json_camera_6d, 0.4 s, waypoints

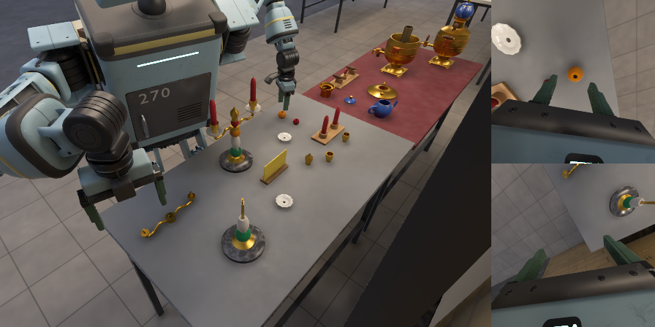R -220 91 592, -1 73 68, 87 -34 37, 110. L 167 -267 1357, 0 73 68, -23 -66 71, 59. Base. Camera 1565, 0 -73 -68
{"right": {"position": [-0.220, 0.091, 0.592], "rotation": [-0.501, -0.593, 0.630, 0.865, -0.338, 0.371], "gripper": 0.110}, "left": {"position": [0.167, -0.267, 1.357], "rotation": [-0.973, 0.158, -0.171, -0.233, -0.664, 0.711], "gripper": 0.059}, "base": [0.000, 0.000, 0.000]}

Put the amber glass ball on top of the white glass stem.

{"right": {"position": [-0.220, 0.091, 0.592], "rotation": [-0.501, -0.587, 0.636, 0.866, -0.342, 0.366], "gripper": 0.110}, "left": {"position": [0.165, -0.272, 1.363], "rotation": [-0.972, 0.159, -0.172, -0.234, -0.665, 0.709], "gripper": 0.059}, "base": [0.000, 0.000, 0.000]}
